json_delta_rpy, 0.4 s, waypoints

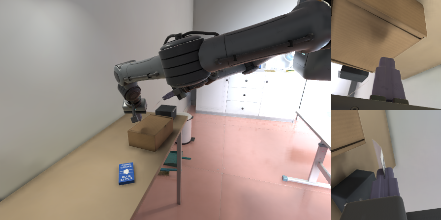R 649 -129 187, 85 9 -52, 51 5 86, 0. L 673 102 148, 23 -54 -81, 92 39 0, 0. Base. Camera 203 738 478, 43 -83 -35, -89 -45 -2

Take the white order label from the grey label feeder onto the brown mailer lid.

{"right": {"position": {"x": -20.5, "y": 135.3, "z": 1.3}, "rotation": {"roll": -0.9, "pitch": 6.2, "yaw": -2.8}}, "left": {"position": {"x": -0.1, "y": 0.3, "z": 0.0}}}
